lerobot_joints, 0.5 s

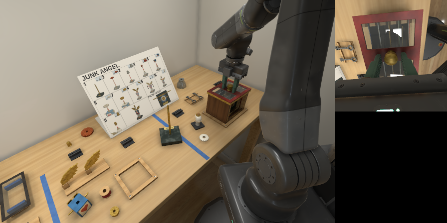R joints 83 28 96 0 56 60, 45 -434 994, 1 0 -100, -59 81 0, 42. Torso joints 479. Base. Camera 339 222 1454, -1 -76 -65, -100 7 -7
{"j1.pos": 83.4, "j2.pos": 28.3, "j3.pos": 95.9, "j4.pos": 0.5, "j5.pos": 55.9, "j6.pos": 60.0, "grip.pos": 38, "t1.pos": 478.9, "forward.pos": 0.0, "left.pos": 0.0, "turn_left.pos": 0.0}

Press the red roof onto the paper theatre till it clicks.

{"j1.pos": 83.1, "j2.pos": 24.1, "j3.pos": 93.6, "j4.pos": 0.1, "j5.pos": 62.1, "j6.pos": 60.4, "grip.pos": 38, "t1.pos": 478.4, "forward.pos": 0.1, "left.pos": 0.2, "turn_left.pos": 0.0}
